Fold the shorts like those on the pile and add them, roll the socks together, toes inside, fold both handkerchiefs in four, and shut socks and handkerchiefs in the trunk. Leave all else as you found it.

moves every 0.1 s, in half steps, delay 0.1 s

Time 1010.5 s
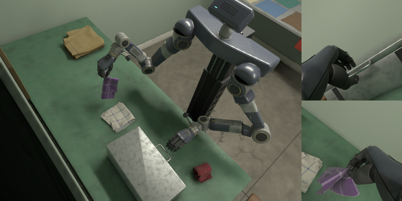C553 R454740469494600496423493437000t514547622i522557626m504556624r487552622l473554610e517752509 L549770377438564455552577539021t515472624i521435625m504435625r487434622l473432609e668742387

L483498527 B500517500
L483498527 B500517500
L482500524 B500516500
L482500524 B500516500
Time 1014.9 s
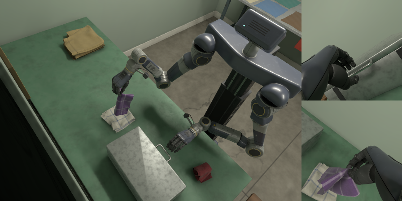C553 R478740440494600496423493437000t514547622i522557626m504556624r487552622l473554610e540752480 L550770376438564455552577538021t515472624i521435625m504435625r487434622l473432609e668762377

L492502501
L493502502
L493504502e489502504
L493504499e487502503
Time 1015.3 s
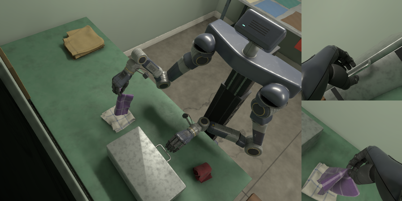C553 R478740440494600496423493437000t514547622i522557626m504556624r487552622l473554610e540752480 L548771376438564455552577538021t515472624i521435625m504435625r487434622l473432609e667763379

L493504496500498500500e491504505
L493504496e492504506
L494506498e495502503
L495506496e496500502
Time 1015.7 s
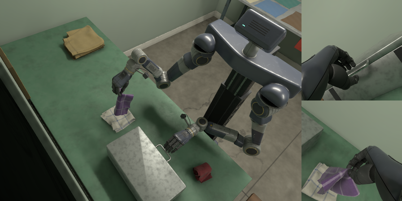C553 R478740440494600496423493437000t514547622i522557626m504556624r487552622l473554610e540752480 L546772376439564454551577539021t515472624i521435625m504435625r487434622l473432609e664763379

L495506493e496502502
L495506493e496502502
L495506496e496502502
L497506495e496500502
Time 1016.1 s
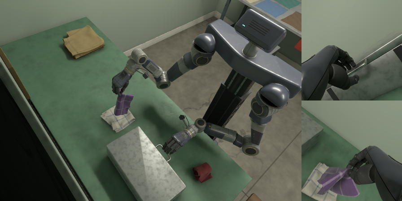C553 R478740440494600496423493437000t514547622i522557626m504556624r487552622l473554610e540752480 L544774374439564454551577539021t515472624i521435625m504435625r487434622l473432609e663764380

L497506495e496500502
L497506495e496502502
L497506497e496502502
Le499500502
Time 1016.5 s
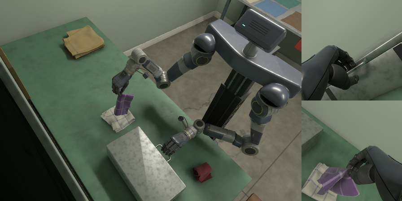C553 R478740440494600496423493437000t514547622i522557626m504556624r487552622l473554610e540752480 L543775373439564454551577539021t515472624i521435625m504435625r487434622l473432609e663764380

hold
hold
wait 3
L503498497
hold
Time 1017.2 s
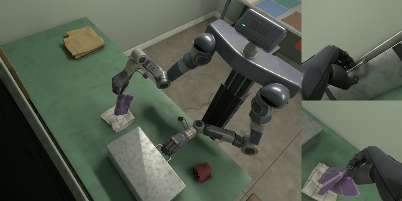C553 R478740440494600496423493437000t514547622i522557626m504556624r487552622l473554610e541752480 L542776373439564454551577539021t515472624i521435625m504435625r487434622l473432609e662764380

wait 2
Lt500499500i500499500m500501500r500502500l500503500
Lt501493499i500502500m500502500
Lt500499500i500500501m500501500
Lt501493498i500503499m500502499
Lt500501501i500501500m500502500r500502500l500502500
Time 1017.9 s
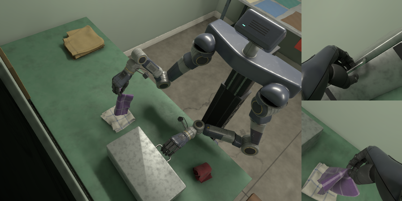C553 R478740440494600496423493437000t514547622i522557626m504556624r487552622l473554610e541752480 L543776373439564454551577539014t516466623i521437625m504437625r487436622l472434609e662764380

Lt500498500i500502500m500501500r500503500l500503500
Lt501490497i500506499m500503499
Lt500499500i500503500m500502500
Lt500494498i500503499m500502499
Lt500491497i500505498m500503499r500504499l500503500
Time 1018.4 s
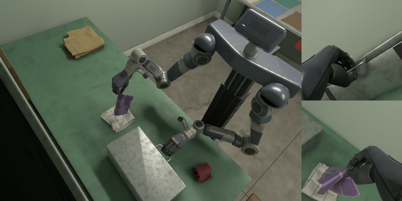C553 R478740440494600496422493437000t514547622i522557626m504556624r487552622l473554610e541752480 L542776373439564454551577539008t516462623i521440625m504439625r487439622l472437609e662764380

Lt501484494i500508497m500505498
Lt502481492i499511496m501506498r501505498
Lt502482492i499511496r501505498
Lt502481491i499512495m500507497l500502500
hold
